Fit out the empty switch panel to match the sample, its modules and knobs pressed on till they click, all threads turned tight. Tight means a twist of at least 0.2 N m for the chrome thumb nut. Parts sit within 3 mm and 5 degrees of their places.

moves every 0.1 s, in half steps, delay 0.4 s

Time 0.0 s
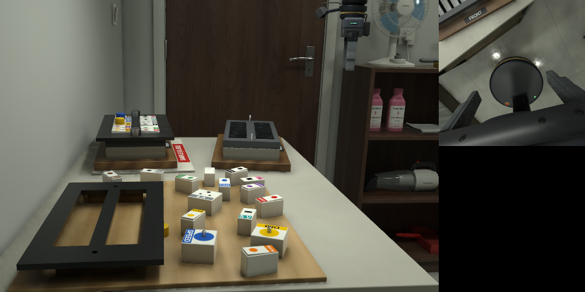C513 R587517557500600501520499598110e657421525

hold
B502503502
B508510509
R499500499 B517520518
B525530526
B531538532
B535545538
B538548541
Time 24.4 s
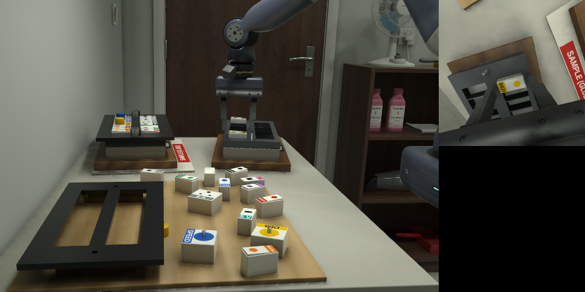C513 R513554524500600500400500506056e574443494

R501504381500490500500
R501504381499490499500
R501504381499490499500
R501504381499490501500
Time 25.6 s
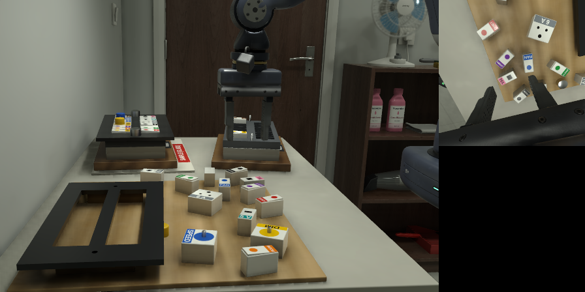C513 R513546455500600501401500486056e580434462

R501502384499490501500
R501502384499490499500
R500504383499490499500
R501510387499490501500
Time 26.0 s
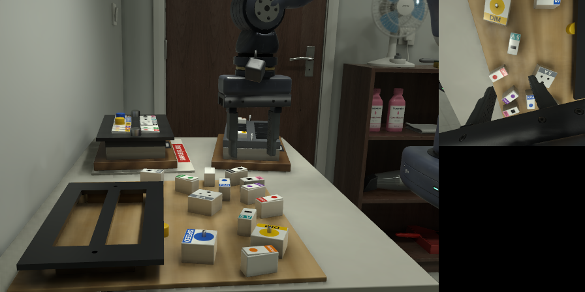C513 R514547429500600501402500478056e578437451

R503522397499492501500
R501534426499494501500
R500542463
R502534490
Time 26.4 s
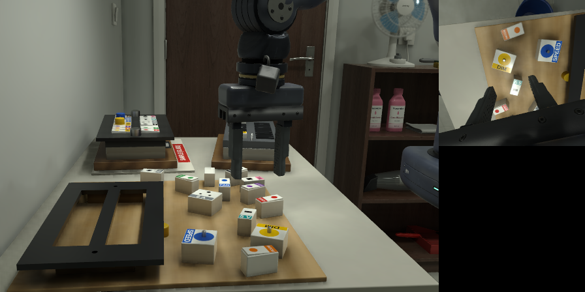C513 R514547403500600501404501471056e576443438

R501516501
hold
hold
hold
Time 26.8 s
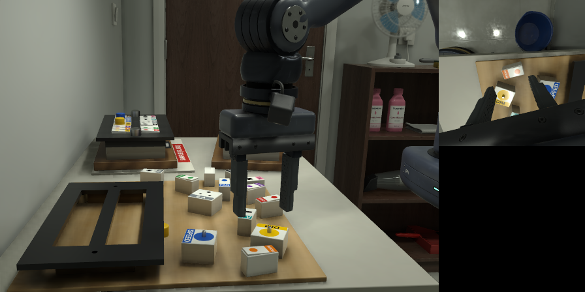C513 R514553387500600501406500467056e573451428

hold
hold
R501498504
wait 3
R500512500
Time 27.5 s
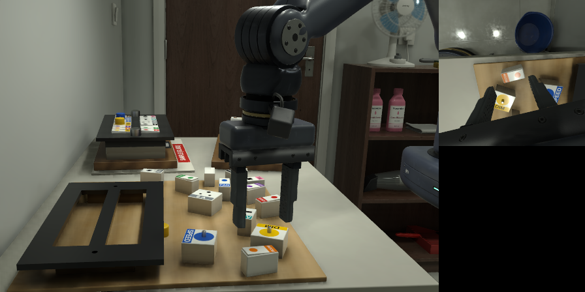C513 R514557386499600500406499467056e572452427

R499528499
R499540499
R499542499
R500536500
